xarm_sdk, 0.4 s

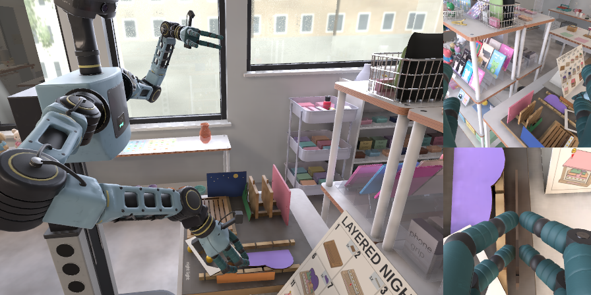R 436 -359 93, 57 -2 -82, -4 -100 0, 0, tips 19 -6 131, 19 10 131, -19 8 131, -19 -9 131. L 416 266 585, 67 -72 -19, -71 -70 10, 112, tips 19 66 131, 19 -66 131, -19 -66 131, -19 66 131. Base. Camera 352 -891 637, 8 92 -39, 99 -10 -2
right.set_servo_cartesian([435.6, -358.5, 93.3, -179.9, -34.7, -2.3])
right.set_gripper_position(0)
right.move_thumb(18.6, -6.0, 131.5)
right.move_index(18.6, 9.8, 130.8)
right.move_middle(-18.6, 8.5, 131.4)
right.move_ring(-18.6, -8.6, 131.3)
left.set_servo_cartesian([415.9, 266.1, 584.6, 152.1, -77.3, -18.3])
left.set_gripper_position(850)
left.move_thumb(18.6, 66.1, 131.0)
left.move_index(18.6, -66.2, 131.0)
left.move_middle(-18.6, -66.2, 131.0)
left.move_ring(-18.6, 66.2, 131.0)
base.move(0.0, 0.0, 0.0)

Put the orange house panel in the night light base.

right.set_servo_cartesian([435.4, -358.4, 99.0, -179.9, -34.7, -2.3])
right.move_thumb(18.6, -1.4, 129.7)
right.move_index(18.6, 4.7, 129.4)
right.move_middle(-18.6, 2.2, 128.9)
right.move_ring(-18.6, -2.3, 128.7)
left.set_servo_cartesian([415.9, 266.0, 584.6, 152.1, -77.4, -18.4])
base.move(-0.1, -0.1, 0.0)
